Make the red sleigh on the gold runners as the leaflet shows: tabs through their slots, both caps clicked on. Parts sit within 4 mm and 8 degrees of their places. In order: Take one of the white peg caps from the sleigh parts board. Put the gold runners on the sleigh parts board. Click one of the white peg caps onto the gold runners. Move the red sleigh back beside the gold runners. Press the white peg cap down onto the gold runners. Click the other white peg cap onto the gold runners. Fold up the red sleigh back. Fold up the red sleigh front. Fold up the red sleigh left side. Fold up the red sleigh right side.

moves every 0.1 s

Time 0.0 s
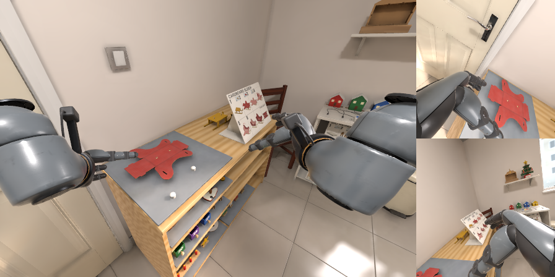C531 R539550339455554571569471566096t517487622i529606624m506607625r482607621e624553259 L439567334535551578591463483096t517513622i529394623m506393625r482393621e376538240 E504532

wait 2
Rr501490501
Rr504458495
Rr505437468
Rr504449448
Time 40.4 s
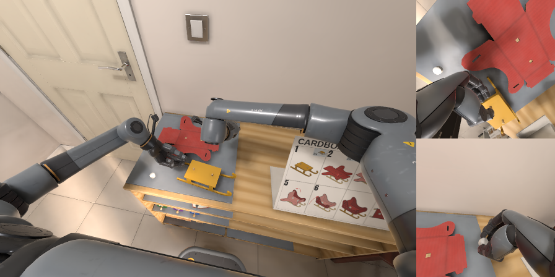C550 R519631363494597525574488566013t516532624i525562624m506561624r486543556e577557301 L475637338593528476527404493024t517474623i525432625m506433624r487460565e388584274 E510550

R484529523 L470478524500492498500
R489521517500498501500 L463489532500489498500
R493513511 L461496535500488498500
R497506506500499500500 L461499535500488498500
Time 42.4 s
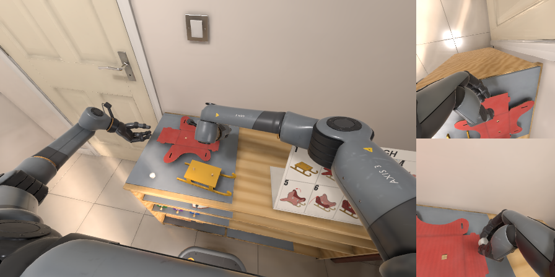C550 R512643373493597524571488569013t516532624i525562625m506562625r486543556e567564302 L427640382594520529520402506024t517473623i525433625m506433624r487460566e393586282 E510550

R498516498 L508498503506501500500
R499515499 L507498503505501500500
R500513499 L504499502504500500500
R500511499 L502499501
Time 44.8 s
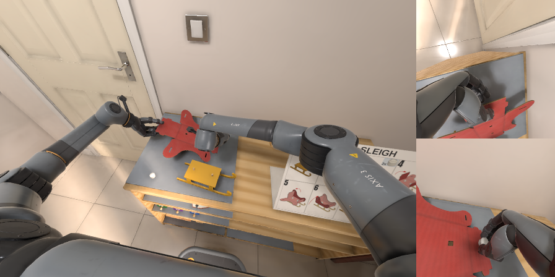C550 R511653372493597523571488569013t516532624i525562624m506562625r486543556e564569301 L443637387592526530529404495024t517473623i525433625m506433624r487460566e395586284 E510550

Lt500496500i500505500m500504500
Li499505500m500504500
Lt500497500i499505500m500504500
Lt500497500i499505500m500504500
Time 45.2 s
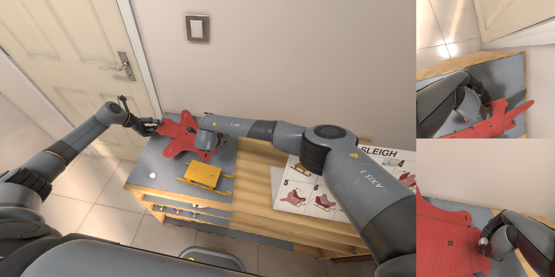C550 R511653372493597523571488569013t516532624i525562624m506562625r486543556e564569301 L443637387592526530529404495014t517469623i525440625m506438624r487460566e395586284 E510550

Lt500497500i499506499m500504500
Lt500497500i499506499m500505500
Lt500497500i500505500m500505500
Lt500497500i500504500m500505500
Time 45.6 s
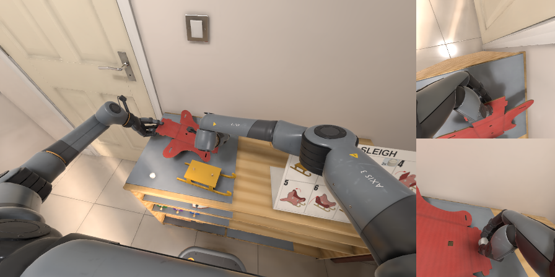C550 R511653372493597523571488569013t516532624i525562624m506562625r486543556e564569301 L443637387592526530529404495005t517466623i524446625m506444624r487460566e395586284 E510550

Lt500496500i500503500m500505500
Lt500496500m500504500
Lt501494499i500503499m500502499
Lt503479491i499511495m500509494r500500498
Lt505466482i499518491m500515490r500500497
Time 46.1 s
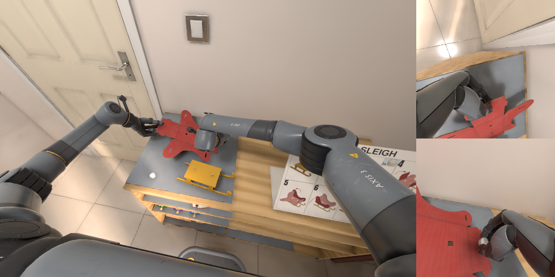C550 R511653372493597523571488569013t516532624i525562624m506562625r486543556e564569301 L443637387592526530529404495000t517463623i524448624m506448624r487460566e395586284 E510550

Lt506464479i498520489m500517489
Lt506464480i498521490m500517490r500500497
R500500500 Li498522489r500500497
R501495500
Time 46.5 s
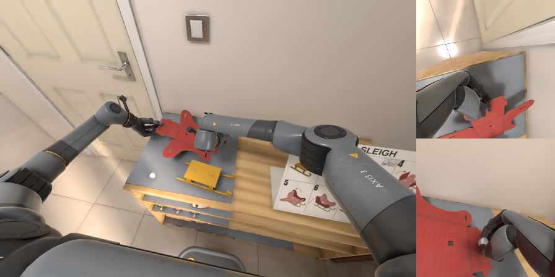C550 R511653372493597523571488569013t516532624i525562624m506562625r486543556e564569301 L443637387592526530529404495000t517461622i524448624m506448624r487460562e395586284 E510550

R501487500 Lr500500497
R504474499
R509464498
R518458496 L501493500500500499500r500499498
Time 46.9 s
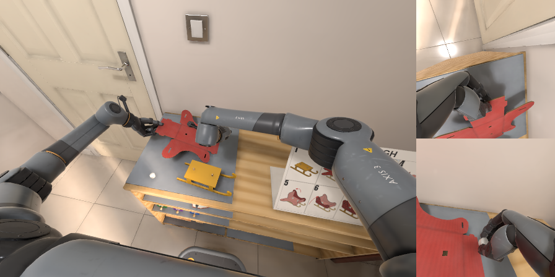C550 R513643372493597524571488569013t516532624i525562624m506562625r486543556e569563302 L443637387592526530529404495000t516461622i524449624m506448624r487460559e395586283 E510550

R525458494 L501486499499500498500
R528463489500501500500 L501476497499501497500
R527469483500502500500 L502472491499501496500r500499499
R524478477501503500500 L506482475499502494500
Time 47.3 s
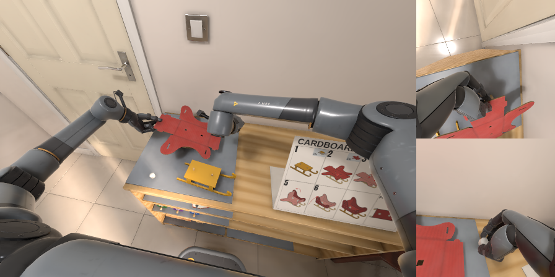C550 R524627367493597524572488568013t516532624i525562624m506562625r486543556e583552299 L443628385593523529525403496000t516461622i524449624m506448624r487458557e392583282 E510550

R522486473502504500500 L510497458498504491500
R520491471502505500500 L512508449498505490500
R519493471502506500500 L513511448498505490500
R520495472502506501500 L514513448497505489500
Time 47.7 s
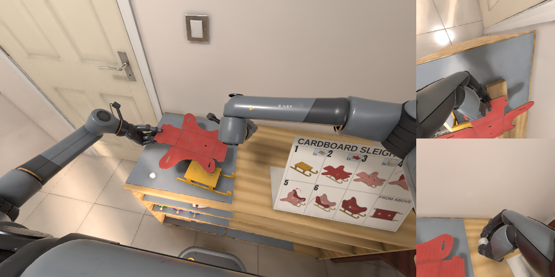C550 R533622356494596528577486563013t516532624i525562624m506562625r486543556e593547295 L448629365597511523512401497000t516461622i524449624m506448624r487458557e386585267 E510550

R520495471502505501500i500493498m500491495 L514513449497505489500
R520495471501505500500 L513513453498504491500
R519494471501505500500 L511514460498504492500
R518495471502505500500 L507515475
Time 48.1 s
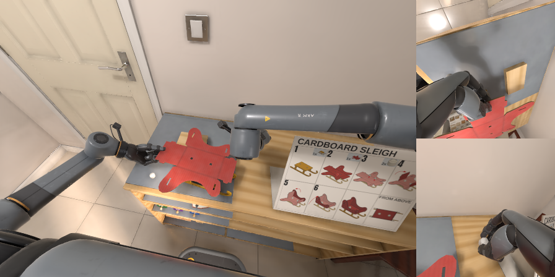C550 R541619343495595531581485556013t516532624i525562624m506562624r486543556e601545289 L454634345599499517499400501000t516461622i524449624m506448624r487458557e385589253 E510550

R518495473502505500500 L503513490
R514496479501504500500 L501509498500501499500
R510498486501503500500
R505499493 L500501500
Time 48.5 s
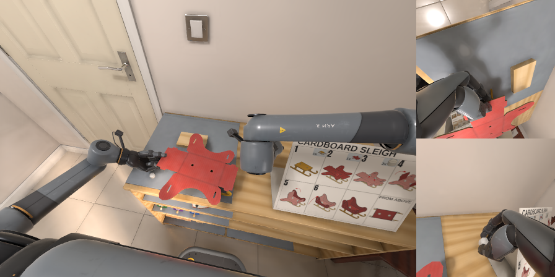C550 R547617334497594534584484551013t516532624i525562624m506562624r486543556e606543284 L455638342599497515497400501000t516461622i524449624m506448624r487458557e386591251 E510550

hold
hold
hold
L500503500500499501500
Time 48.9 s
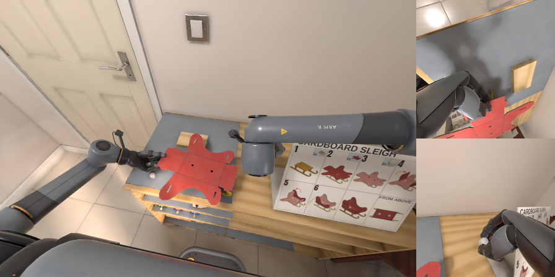C550 R548617333497594534585484551013t516532624i525562624m506562624r486543556e606543284 L455638342599497515497400501000t516461622i524449624m506448624r487458557e386591251 E510550

L500506500500499503500
L501507499500499503500
L501505499500499503500
L501504499
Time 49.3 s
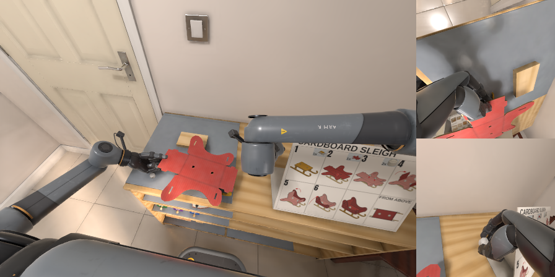C550 R548617334497594534585484551013t516532624i525562624m506562624r486543556e606543284 L455641342599501517501400501000t516461622i524449624m506448624r487458557e386591251 E510550

hold
hold
hold
L500503501500500501500
L500505501
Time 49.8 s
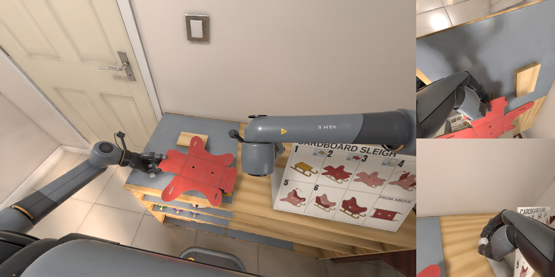C550 R548617334497594534585484551013t516532624i525562624m506562624r486543556e606543284 L455642342599502517502400501000t516461622i524449624m506448624r487458557e386591251 E510550

L500504500
Ri500493498m500492497 L499502499
hold
L500500499i498523488r500499499
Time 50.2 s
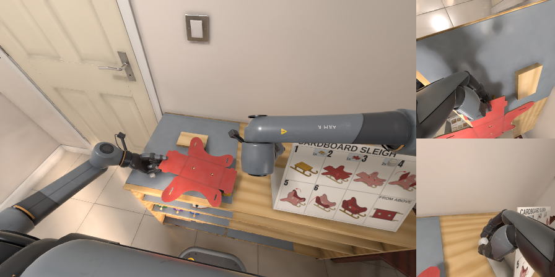C550 R548617334497594534585484551013t516532624i525562624m506562624r486543556e606543284 L455643342599502517502400501000t516461622i524449624m506448624r487458557e386591251 E510550

L501501499
L502501500
L501501501
L500501502
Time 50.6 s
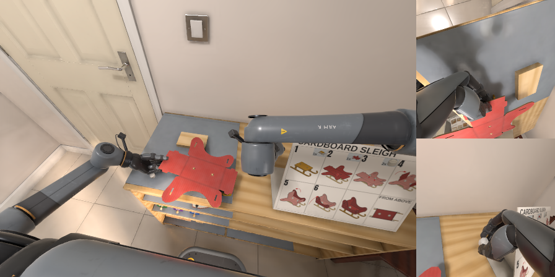C550 R548617334497594534585484551013t516532624i525562624m506562624r486543556e606543284 L455644342599503517502400501000t516461623i524449624m506448624r486457556e386591251 E510550

L500502501
L500503500
L500504499
L500503499
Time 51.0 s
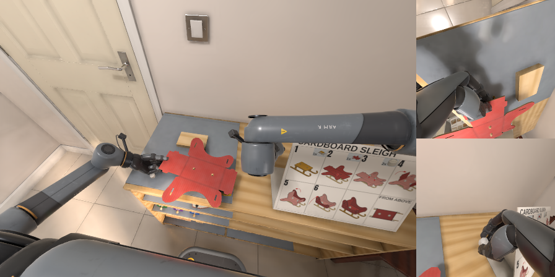C550 R548617334497594534585484551013t516532624i525562624m506562624r486543556e606543284 L455645342599503517502400501000t516461623i524449624m506448624r486457556e387592252 E510550

L500502499t507464480m500516491
hold
L500501500
hold
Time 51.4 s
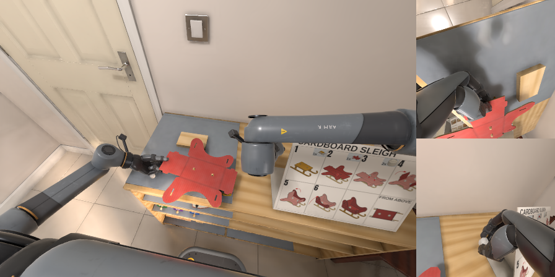C550 R548617334497594534585484551013t516532624i525562624m506562624r486543556e606543284 L455646342599502517502400501000t517461623i524449625m506448624r486457556e387592252 E510550

hold
hold
R494502499498499500500 L500499500t503481492i499512495m500508496
R486504497497497499500 L500498500t499500500i500501500m500501500
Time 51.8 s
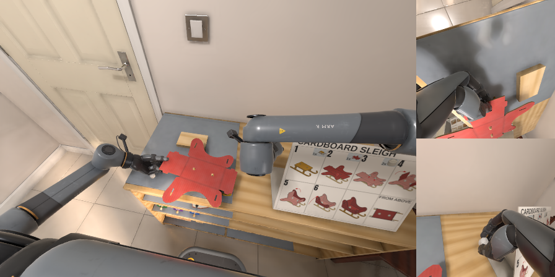C550 R546618333497595533584485552013t516532624i525562624m506562624r486543556e606543285 L455645342599503517502400501000t517462623i524448625m506448624r486457556e387592252 E510550

R473507495494494498500 Lt500501500i500499500m500499500
R462509493491492498500 L498499500t500501500i500498500m500498500
R454511492489490497500 L494499501501500502500t500501499i500498499m500498499
R451513491488489497500 L489498503502500505500i500497500m500497500
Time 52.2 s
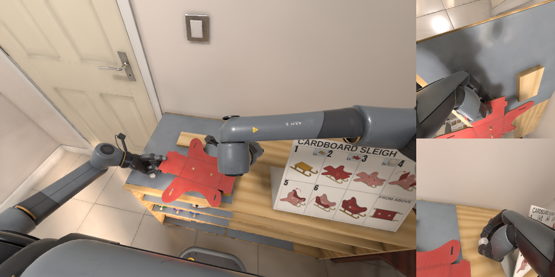C550 R532621330497598521577489562013t516532624i525562624m506562624r486543556e595547293 L454645342598504517504400500002t516465623i524446625m506446624r486457556e386591251 E510550

R450513490488490497500 L483496506502500508500t500508500i501489500m500491500r500502504
R452513490489490498500 L480494508503502510500t500513501i501485500m500485501r500503506
R457514492490491498500e467517512 L487492506502507511500t501510501r500502508
R466516494492492499500e472515508 L495492504500511511500
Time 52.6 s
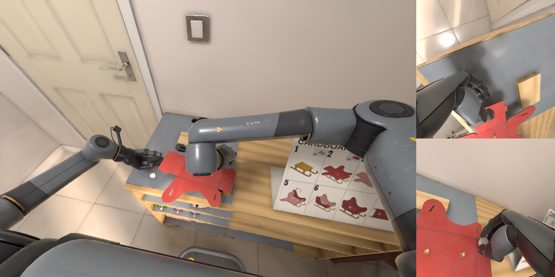C550 R509628325500600503566498575013t516532624i525562624m506562624r486543556e579553301 L447643345598519511519402496028t517476623i525432624m506432625r487460563e383585255 E510550

R481516496495496500500e483511504 L500492503500514511500r500500504
R494513499 L502491503499514511500r500500503
R500508500 L503491502499514510500
L503491502499515510500
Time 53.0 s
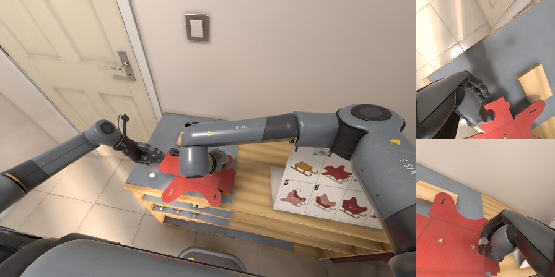C550 R506633325500600500564500576013t516532624i525562624m506562624r486543556e573556302 L448640345594534490533406492029t517477623i526431624m506430625r487460567e382579264 E510550

R500501500 L502492502499515510500
R500500500500499500500 L502492502499514510500
L502494502499511508500
L502495501500508506500
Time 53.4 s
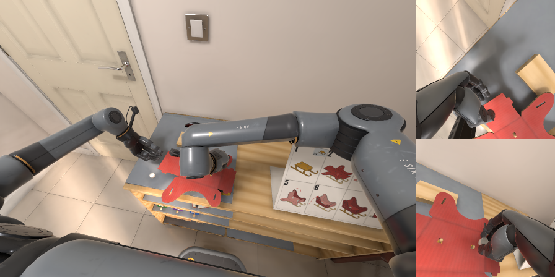C550 R506633325500600500564500577013t516532624i525562624m506562624r486543556e574556302 L448637346585545473543411486029t517477623i526431624m506430625r487460567e384576273 E510550

L501497500500504503500
L501498500500502501500
hold
hold
hold
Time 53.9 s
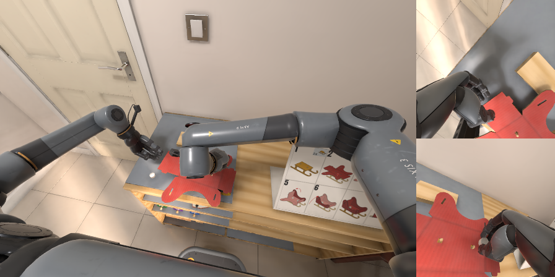C550 R506633325500600500564500577013t516532624i525562624m506562624r486543556e574556302 L448637346583547471544412484029t517477623i526431624m506430625r487460567e384575275 E510550

R496506500
R493511500
R494515500
R497515500
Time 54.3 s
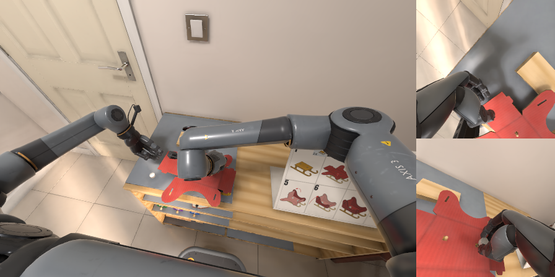C550 R504636325500600500564500577013t516532624i525562624m506562624r486543556e571558302 L448637346583547471544412484029t517477623i526431624m506430625r487460567e384575275 E510550

R499512501
R500507500
hold
R500501500
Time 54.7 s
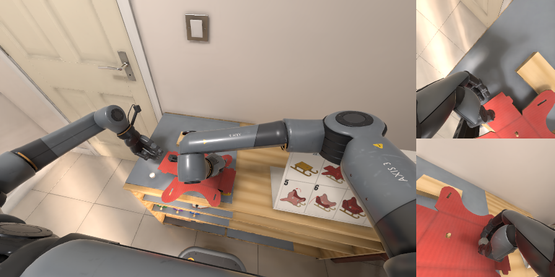C550 R504640325500600500564500577013t516532624i525562624m506562624r486543556e570560302 L448637346583547471544412485029t517477623i526431624m506430625r487460567e384575275 E510550

hold
hold
Rt501512497i500494499m500494498
R500501500t500504499i500498499m500498499
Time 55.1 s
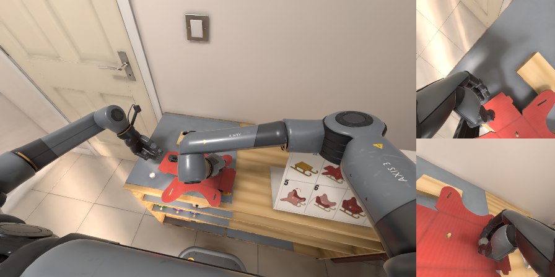C550 R504641325500600500564500577013t516532624i525562624m506562624r486543556e570560302 L448637346583547471544412485029t517477623i526431624m506430625r487460567e384575275 E510550

Rt500499500i500501500m500501500
R500499499t500499500m500501500
R500495499t500499500i500502500m500502500
R500490500t500498500i500503500m500502500
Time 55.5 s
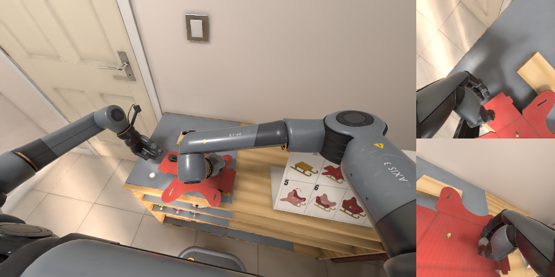C550 R504640325500600500564500577018t516530624i525564624m506564624r486543556e570560302 L448637346583547471544412485029t517477623i526431624m506430625r487460567e384575275 E510550

R500487500t500493500i501506500m500506500r500499502
R502486501i501506500m500506500r500499505
R508491508t501496500i500503500m500504500r500499505
R513499514m500501500r500499505
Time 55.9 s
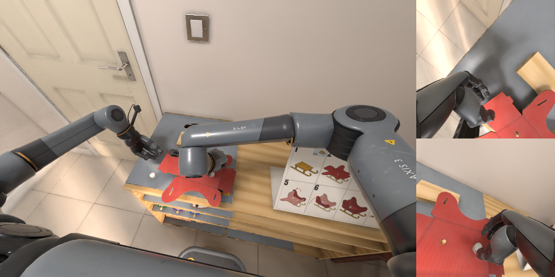C550 R505635326500600500564500577030t516524624i526570624m506570624r487542560e572557302 L448637346583547471544412485029t517477623i526431624m506430625r487460567e384575275 E510550

R510507511r500499505
R504511504r500499504
R500512500r500499503
R500512500
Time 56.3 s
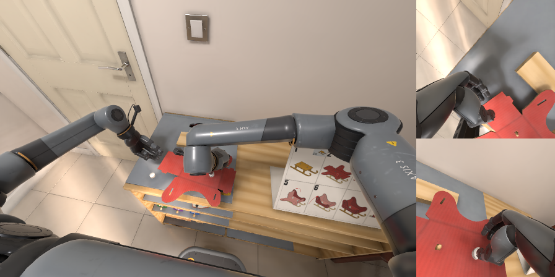C550 R507638329499600500564501577029t516524624i526570624m506570624r487540566e574558302 L448637346583547471544412484029t517477623i526431624m506430625r487460567e384576275 E510550

R501512500
R502511500t501499500r500500501
R502506501
R501500500e498502500
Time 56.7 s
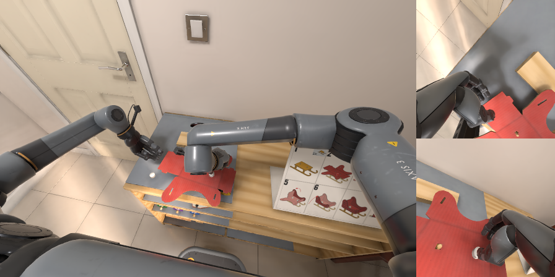C550 R507638329499600499564501577028t516525623i526570624m506570624r487540567e574557302 L448637346583547471544412484029t517477623i526431624m506430625r487460567e384575275 E510550

R500495498t501498501e499501500
R497491496
R492493491
R489500487t500501500
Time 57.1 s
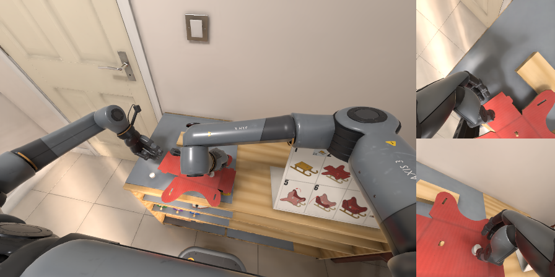C550 R505636326500600500564500577030t517523624i526570624m506570624r487540567e573557302 L448636346583547471544412485029t517477623i526431624m506430625r487460567e384575275 E510550

R492508491
R497512497
R500512500
R501510500
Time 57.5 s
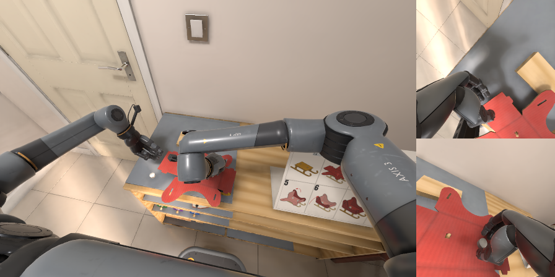C550 R504640325500600500564500577029t517524624i526570624m506570624r487540567e570560302 L448637346583547471544412485029t517477623i526431624m506430625r487460567e384575274 E510550

R500506500
hold
hold
hold
Rt500506500i500496500m500495500
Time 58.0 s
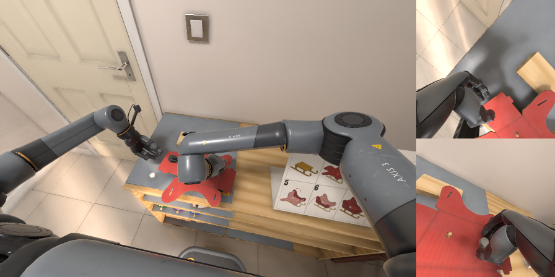C550 R504641325500600500564500577029t517524624i526570624m506570624r487540567e570561302 L448637346583547471544412485029t517477623i526431624m506430625r487460567e384575275 E510550

hold
Rt500505500i500496500m500495500
Rt500505500i500496500m500495500
Rt500505500i500496500m500495500
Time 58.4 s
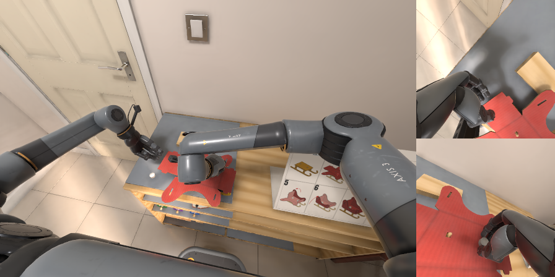C550 R504641325500600500564500577018t517530624i525565624m506564625r487540567e570561302 L448637346583547471544412485029t517477623i526431624m506430625r487460567e384575275 E510550

Rt500502500i500496500m500500499
Rt500502499i500499500m500499499
Rt500508497i500498499m500496498r500500499
Rt501513496i500496498m500493498r500500497
hold
Rt501511497i500495499r500500497
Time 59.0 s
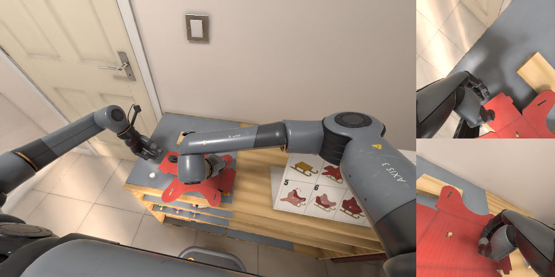C550 R504641325500600500564500577014t517532623i525563624m506563624r487540564e570561302 L448637346583547471544412485029t517477623i526431624m506430625r487460567e384575275 E510550

Rr500500497
Rr500500497
R500498500r500500497
hold
